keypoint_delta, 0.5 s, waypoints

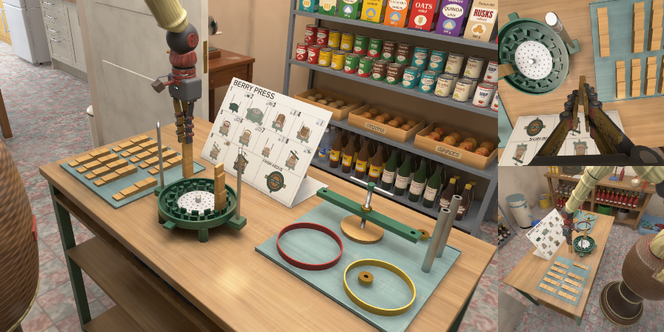R -157 498 1067, 1 100 1, -67 0 74, 7. Base. Camera 678, 2 48 88, 100 -4 0

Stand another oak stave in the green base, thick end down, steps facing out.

R550440457479501495527501494 B500500500
